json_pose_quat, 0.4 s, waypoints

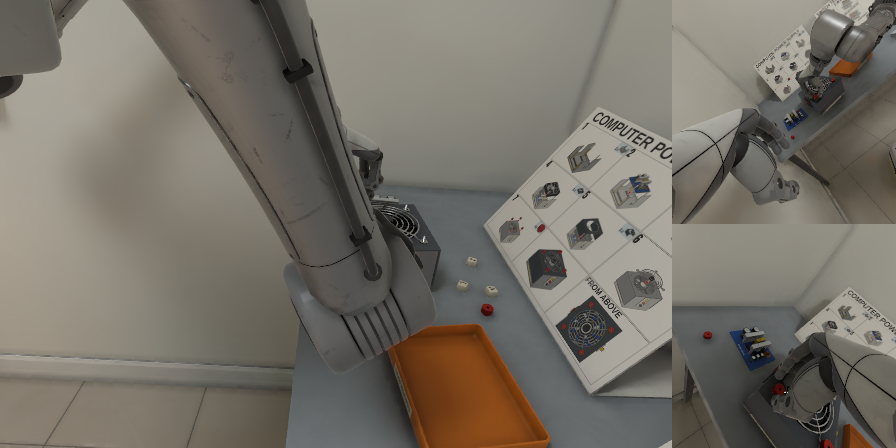R 530 -65 112, 4 0 -100, 91 -41 3, 23, tips 15 31 134, 26 70 136, 7 70 136, -11 44 71. L 502 259 270, 0 -1 -100, -56 83 0, 49, tips 13 -18 134, 25 -84 135, 6 -84 135, -11 -84 131. Base. Camera -1 -447 438, 69 52 -50, 63 -77 7
{"right": {"position": [0.530, -0.065, 0.112], "rotation": [0.011, 0.840, 0.543, 0.015], "gripper": 0.023, "thumb": [0.015, 0.031, 0.134], "index": [0.026, 0.070, 0.136], "middle": [0.007, 0.070, 0.136], "ring": [-0.011, 0.044, 0.071]}, "left": {"position": [0.502, 0.259, 0.270], "rotation": [0.001, 0.292, -0.956, 0.002], "gripper": 0.049, "thumb": [0.013, -0.018, 0.134], "index": [0.025, -0.084, 0.135], "middle": [0.006, -0.084, 0.135], "ring": [-0.011, -0.084, 0.131]}, "base": [0.000, 0.000, 0.000]}

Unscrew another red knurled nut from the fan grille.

{"right": {"position": [0.530, -0.066, 0.113], "rotation": [0.018, 0.843, 0.537, 0.011], "gripper": 0.022, "middle": [0.007, 0.070, 0.135]}, "left": {"position": [0.502, 0.258, 0.270], "middle": [0.007, -0.084, 0.135]}, "base": [0.000, 0.000, 0.001]}
